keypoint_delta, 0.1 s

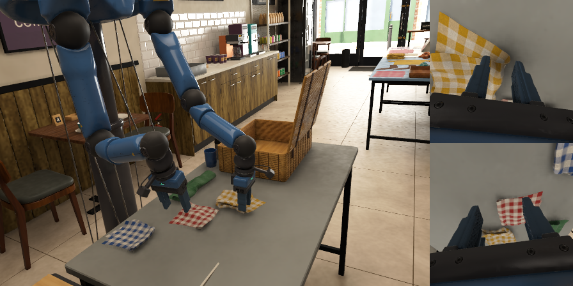R -154 508 868, 13 97 23, -91 2 42, 61. L 59 618 1028, -5 100 1, -42 -1 -91, 35. Base. Camera 1451, -3 34 94, 100 7 0

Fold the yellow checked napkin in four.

R500500500500500500500500500 L500508500499500499499500499 B500500500
